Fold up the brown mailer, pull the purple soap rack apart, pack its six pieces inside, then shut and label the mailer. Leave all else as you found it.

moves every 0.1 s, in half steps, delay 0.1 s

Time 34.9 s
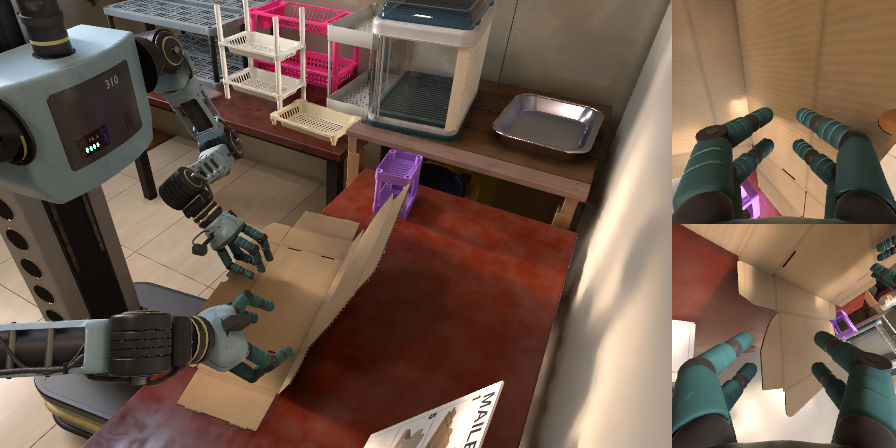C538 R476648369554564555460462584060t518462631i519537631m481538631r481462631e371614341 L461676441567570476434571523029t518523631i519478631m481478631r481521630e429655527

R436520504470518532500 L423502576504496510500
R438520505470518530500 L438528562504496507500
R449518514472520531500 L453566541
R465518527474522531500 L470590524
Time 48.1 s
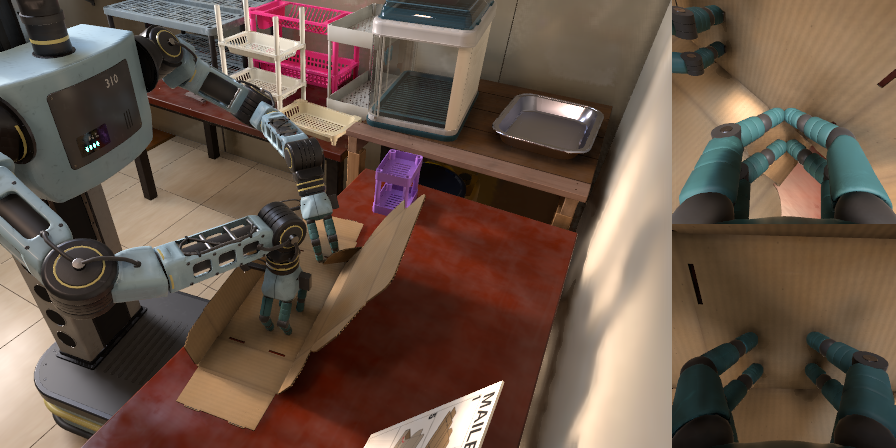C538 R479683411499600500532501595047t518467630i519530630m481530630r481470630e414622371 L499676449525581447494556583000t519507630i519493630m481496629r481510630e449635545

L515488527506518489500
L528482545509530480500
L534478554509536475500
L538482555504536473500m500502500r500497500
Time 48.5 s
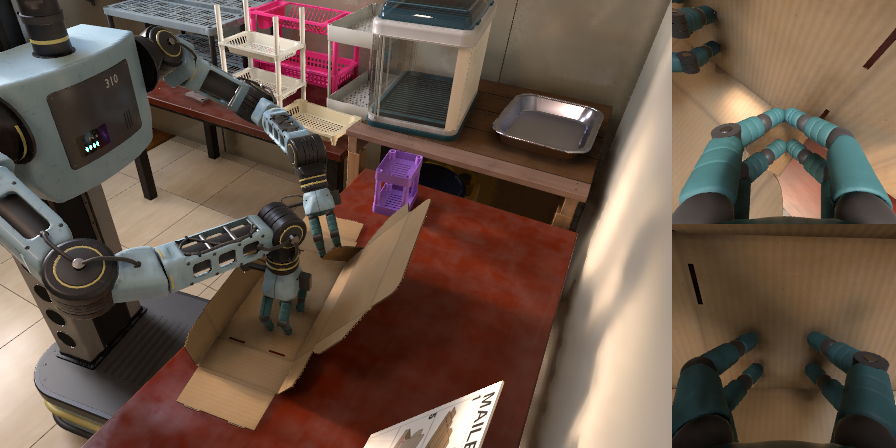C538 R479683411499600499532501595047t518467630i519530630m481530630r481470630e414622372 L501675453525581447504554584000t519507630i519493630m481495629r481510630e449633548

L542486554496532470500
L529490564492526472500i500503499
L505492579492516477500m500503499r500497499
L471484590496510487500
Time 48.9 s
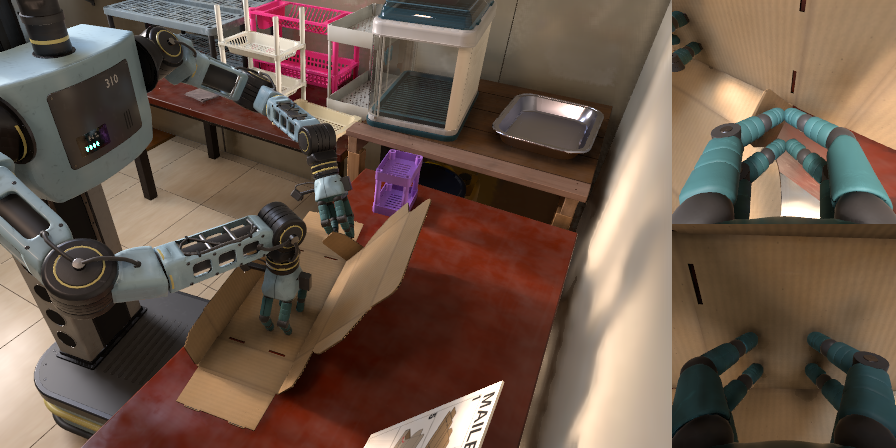C538 R479683411499600499532501595047t518467630i519530630m481530630r481470630e414622371 L508672462528576441529552581000t519507630i519493630m481495630r481509630e447628556

L443472590
L440470571
L457478539
L480490514
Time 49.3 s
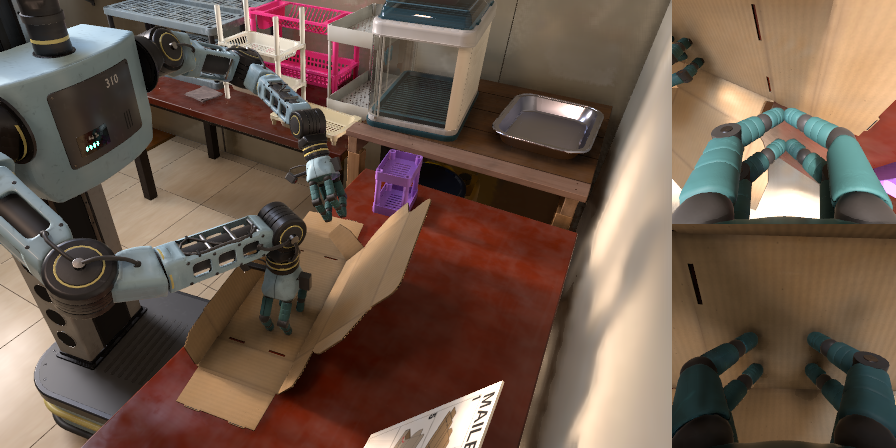C538 R479683411500600499532501595047t518467630i519530630m481530630r481469630e414622371 L501668478530573439535551578000t519507630i519493630m481496630r481509630e438613572

Lt500498500
hold
Lt500498499
L494496503
L469476520r500497499
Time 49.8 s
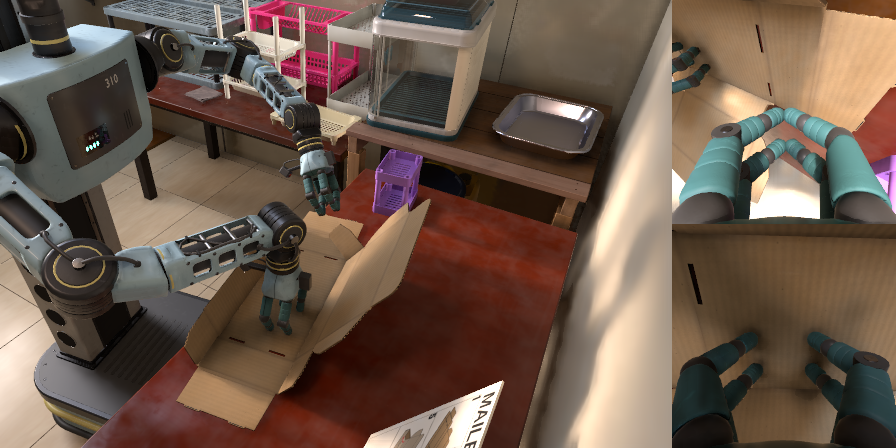C538 R479683411500600499532501595047t518467630i519530630m481530630r481469630e414622371 L499667479529573439535551578000t519507630i519493630m481496630r481509630e438613573

L436456538m500503499
L414446546503500503500
L407450539508500509500
L411468521518500518500i500504499
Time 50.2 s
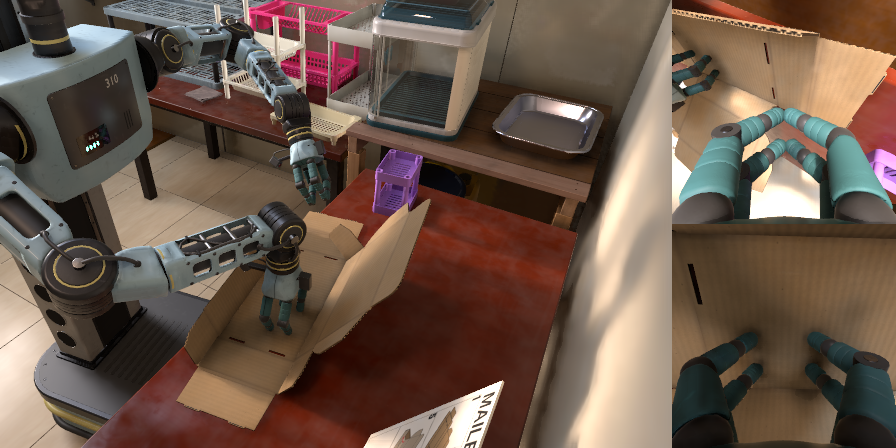C538 R479683411500600499532501595047t518467630i519530630m481530630r481469630e414622371 L491661485530573439535551579000t519507630i519493630m481496630r481509630e433600578

L417486501525500526500
L425498490531498531500
L435504486534498534500r500496499
L439506484534498534500m500503499
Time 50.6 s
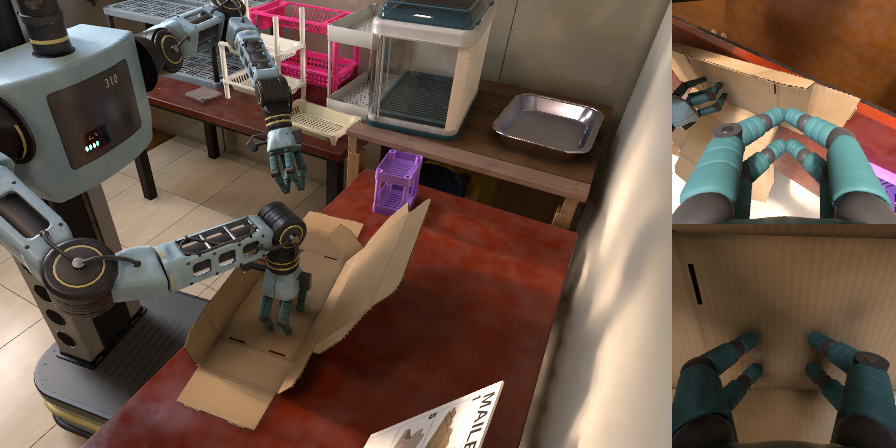C538 R479683411499600499532501595047t518467630i519530630m481530630r481469630e414622372 L477658487521583449529545585000t519507630i519494631m481496630r481509630e431591580

L441510483535498533500
L442524484530498527500
L448546487524498521500
L463578491516498513500
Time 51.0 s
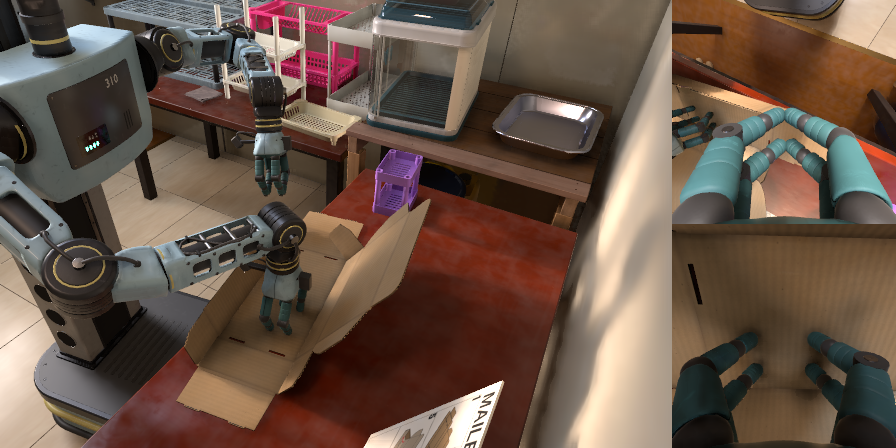C538 R479683411499600499532501595048t518467630i519530630m481530630r481469630e414622371 L466660485505594466520533592000t519507630i519494631m481495630r481509631e437607575

L487598496m500504498
L524580501
L557544506
L576508495
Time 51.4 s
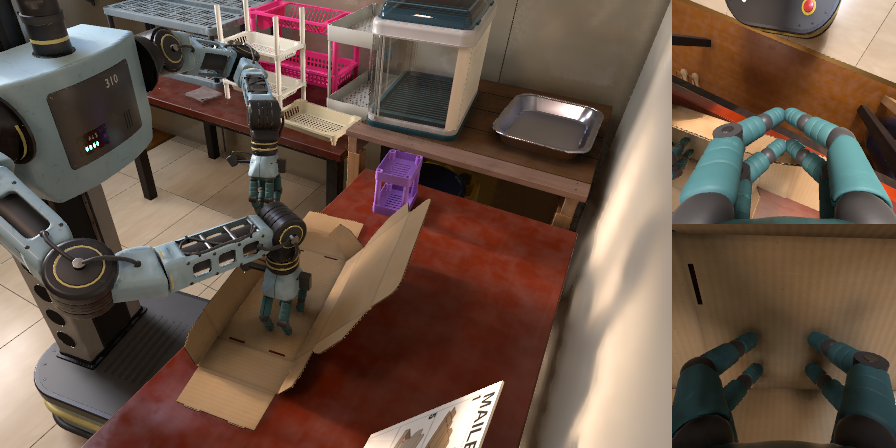C538 R479683411500600499532501595048t518467630i519530630m481530630r481469630e414622372 L463674485500596472518528594000t519507630i519494631m481496630r481509631e438616571

L582492478
L578486456
L572488442
L561490431501500499500
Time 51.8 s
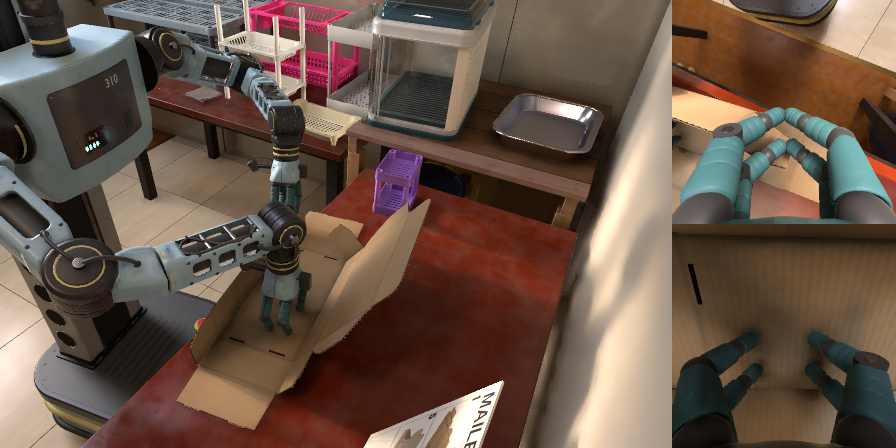C538 R479683411499600499532501595048t518467630i519530630m481530630r481469630e414622372 L476674482499596472518528594000t519507630i519494631m481496630r481509631e442622565

L547494422
L524500417r500497498
L502504414
L478508421i500502499m500503499
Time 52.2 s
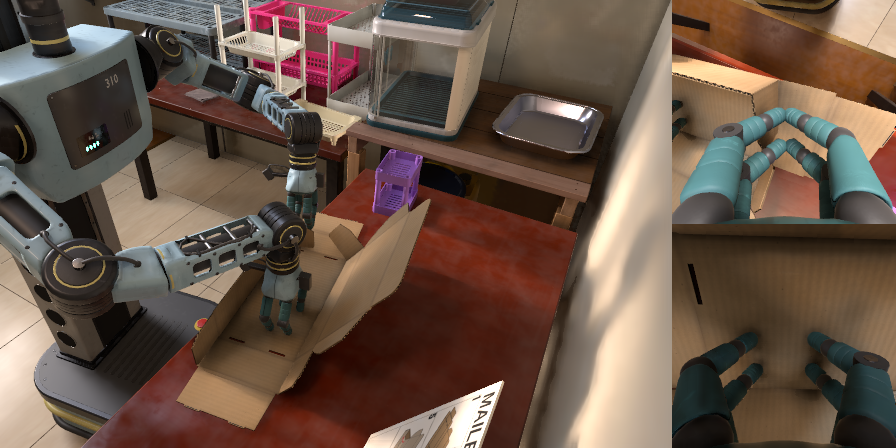C538 R479683411499600499532501595048t518467630i519530630m481530630r481469630e414622371 L485673470499596473518527595000t519507630i519495630m481496630r481509631e449629552

L461512432
L468508456
L480506477
L493502493
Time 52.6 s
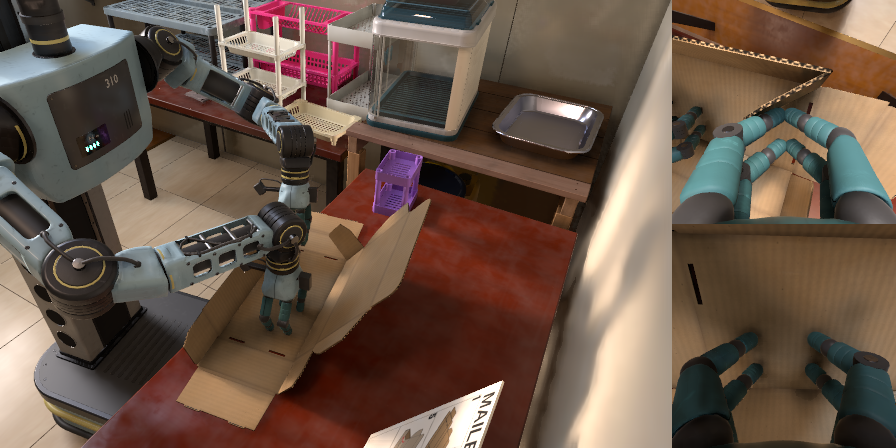C538 R479683411500600499532501595048t518467630i519531630m481530630r481469630e414622371 L481675459500596473518527595000t519507630i519494630m481496630r481509630e452633543

hold
hold
L503498503
L520494528
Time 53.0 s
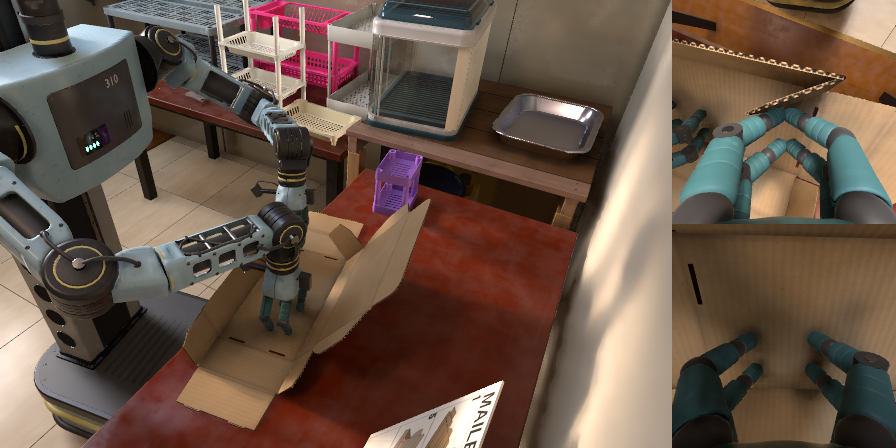C538 R479683411500600499532501595048t518467630i519531630m481530630r481469630e414622371 L480675458500596473518527595000t519507630i519494630m481496630r481509630e452633543

L537490557
L534490582
L519490593
L524484589
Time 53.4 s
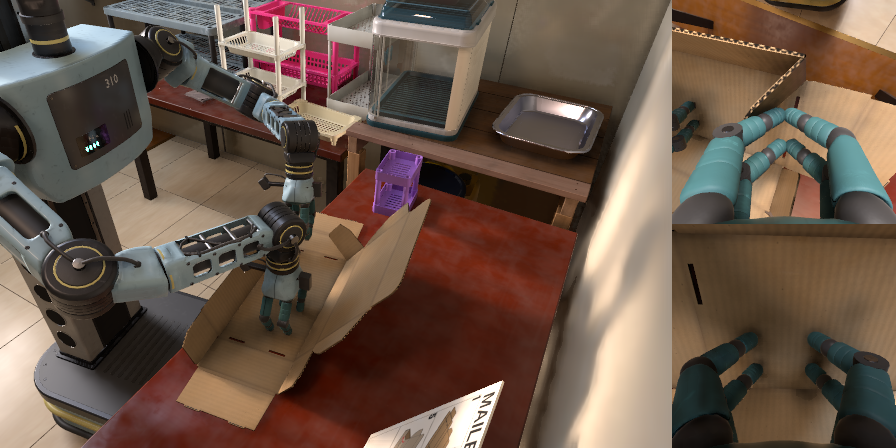C538 R479683411499600499532501595048t518467630i519531630m481530630r481469630e414622371 L484674465500596472518527595000t519507630i519494630m481496630r481509630e451631548

L539476576
L538478550
L524486524
hold
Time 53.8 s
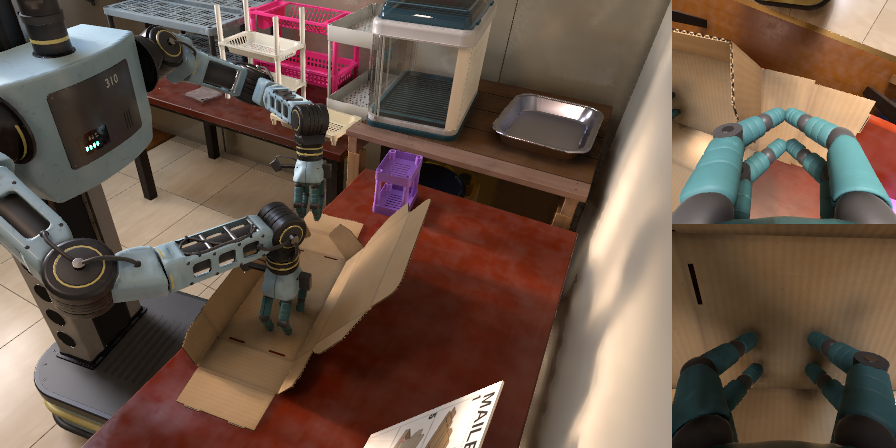C538 R479683411499600499532501595048t518467630i519531630m481530630r481469630e414622371 L489671479500596472518527594000t519507630i519494630m481496630r481509630e448625558

hold
hold
R492474497t500506500i500493500m500493500r500506500 L497458489i500502499r500497499e513486496
R490428499t500516497i500477495m500478495r500522495 L496420473t500507501i500493501m500494501r500505501
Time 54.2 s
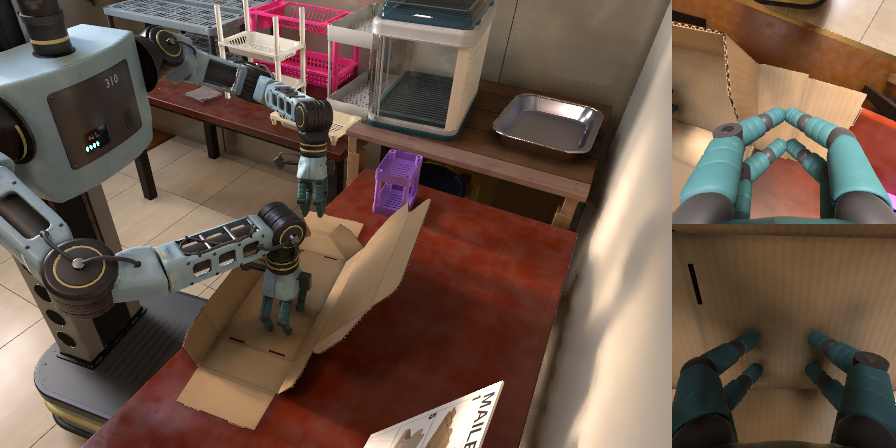C538 R479683411499600499532501595048t518467630i519531630m481531630r481469630e414622371 L490670480500596472518527595000t519507630i519494630m481496630r481509630e448625558

R489382500t500528492i500461485m500461485r500539485 L492410441507506499500t500523502i500477502m500477502r500520502
R487364496t500532486i500456474m500456474r500544474 L485430411517510497500t500531501i500468501m500467501r500529501
R482388470t500496503i500507505m500508505r500493505 L483460387525516497500t500525500i500473500m500471500r500525500
R485432465t500493506i500512510m500510508r500491507 L488478411520512497500t500512499m500483499r500515499
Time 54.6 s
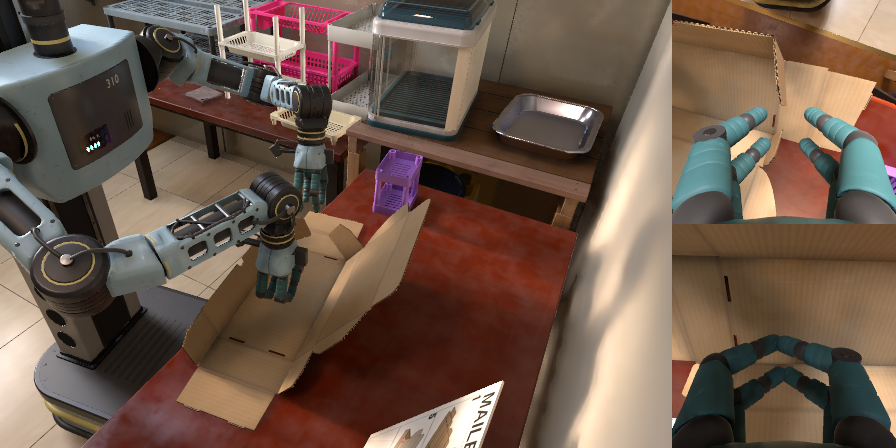C538 R477664410500600500532500595000t518489626i519501622m481506624r481494624e414616367 L489656468499598480522520595053t519536632i519467632m481468632r481533632e457624545

Rt500495505m500508507r500493506 L492490446i500494499m500493499r500506499
Rt500500502i500503504r500498503
Rt500503500i500498501m500498501r500502501
R499498499t500504501i500496501m500496501r500503501 L499500501500500500500t500499500
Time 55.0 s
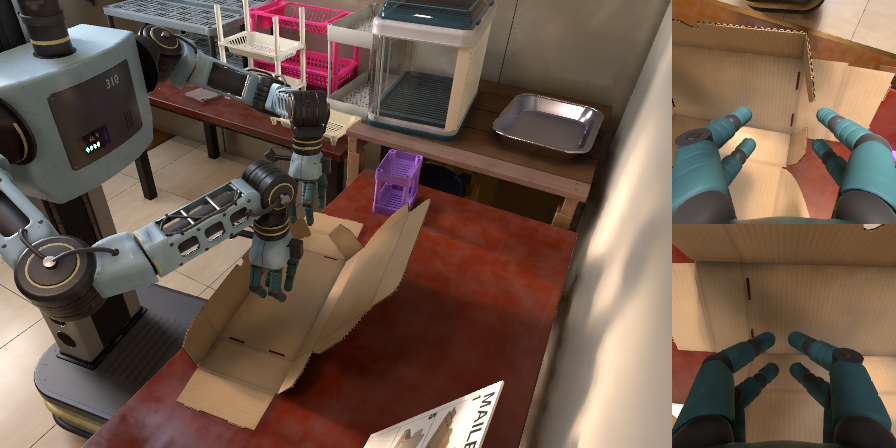C538 R476660406499600500532500595010t518485631i519511631m481513631r481487631e413615365 L488655461500599484525515596063t519539631i519461632m481461631r481539631e461624537

Rt500504500i500496500m500496500r500504500 Li500501500
Rt500504500i500495500m500495500r500504500 Lm500501500r500499500
Rt500505500i500496500m500495500r500505500 Lt500499500
Rt500505500i500497500m500495500r500504500
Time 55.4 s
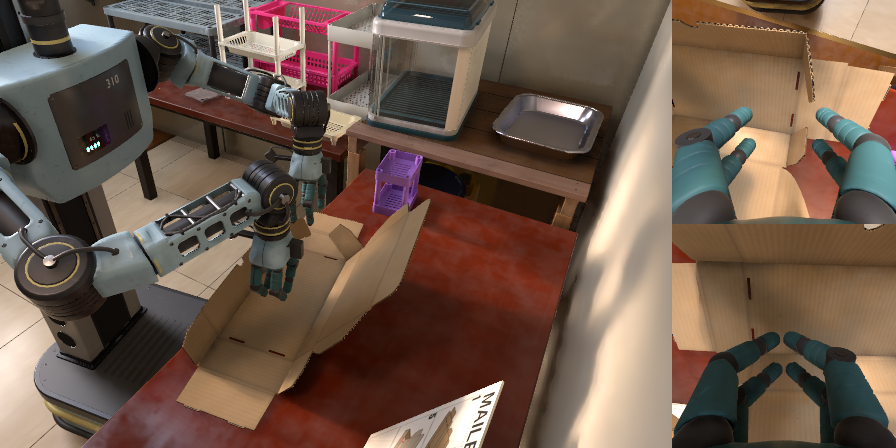C538 R476660406499600500532500595000t518490631i519506631m481508631r481492631e413615364 L488655461499599485525515596061t519539631i519461632m481462631r481539631e461624537

R494492489t500505500m500496500r500504500 L496498487504502499500
R489482472500500497500t500507497i500489495m500490495r500510495 L494496466508504497500
R480478438t500517491i500474484m500475485r500525485 L490492431516510499500e530478419
R471478405t500510495i500483492m500484492r500516492 L486488398521514499500e543450387
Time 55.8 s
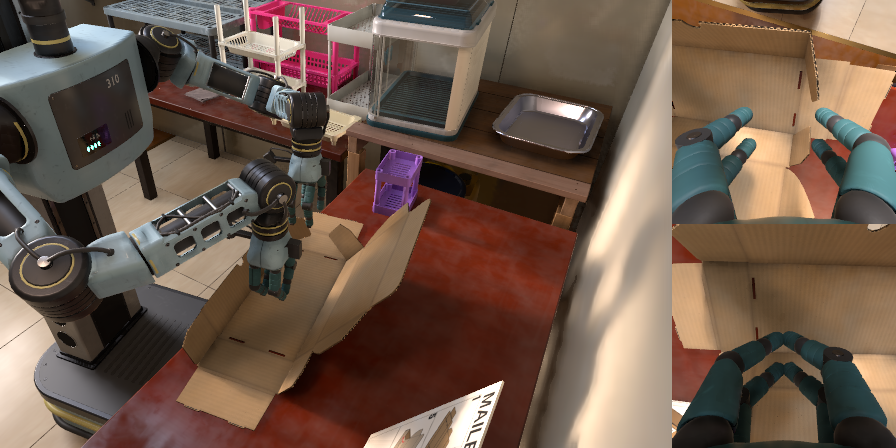C538 R476658404500600500532500595000t518494631i519505631m481505631r481494631e412614363 L488655458500599488527512596061t519538631i519461632m481462631r481538631e462623535

R468484394504504496500t500503499i500494498m500494498r500506498 L485510400521514499500e534452390
R472490401509508489500t500502499i500495498m500496498r500504498 L488546422517510497500e514478415
R479498428514514480500t500502499i500495497r500504498 L493588459508506497500
R487504450520518475500t500502499 L497614483
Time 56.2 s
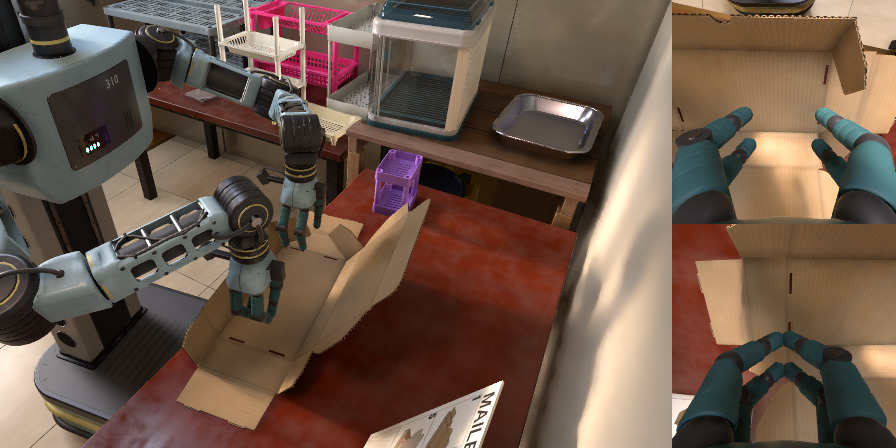C538 R471656387504600503534496594000t518493631i519505632m481506631r481494631e402613353 L486658443500600500534501594061t519538631i519461632m481462631r481538631e467617517

R493506467524522470500 L497620497
R494508472526522469500m500496498 L499612501
R494510475528522469500i500496498r500504498 L497592503
R493510473528522469500 L497570503
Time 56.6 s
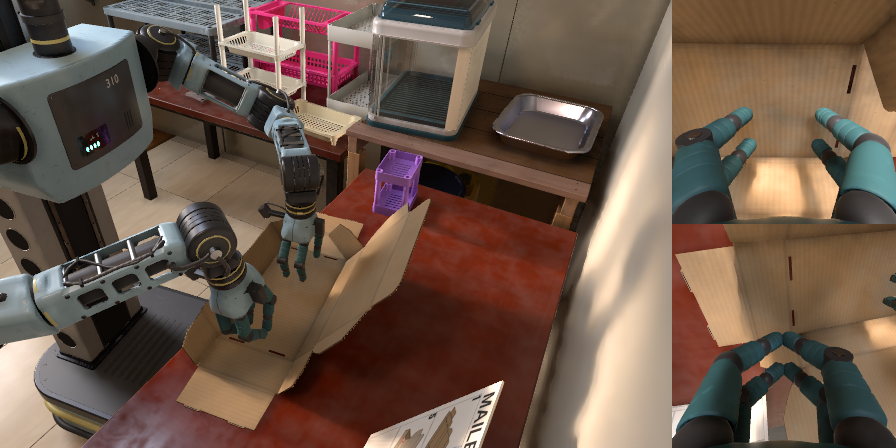C538 R470657380524596516543474586000t518493631i519505631m481506631r481493631e386615345 L486679442500600500535500594061t519538631i519461632m481462631r481538631e463625515

R494510475531522469500 L497544503
R496510473533522470500t500502499
R496512473534520472500 L499516504500500500500
R497514472534520472500
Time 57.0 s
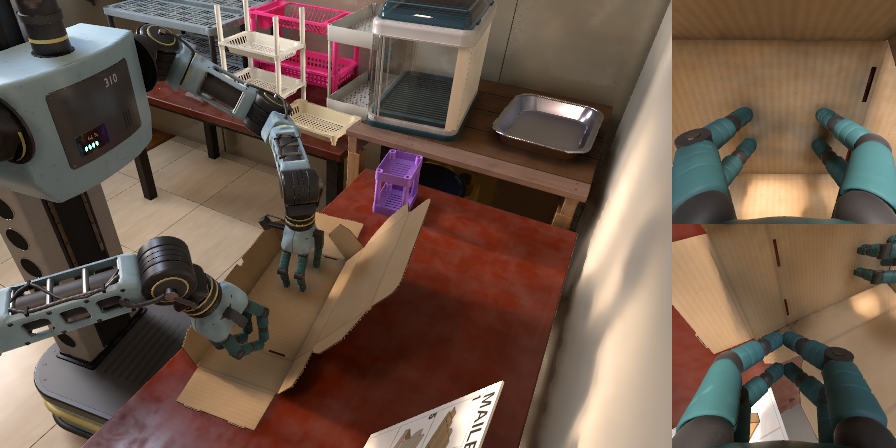C538 R470658377541587527547454575000t518493631i519505631m481506631r481493631e375615342 L486683441500600500535500594061t519539631i519462631m481462631r481539631e463626515

R497512475537518472500
R497512475537518472500
R497512475538516473500
R497512475537516475500 Li500501500
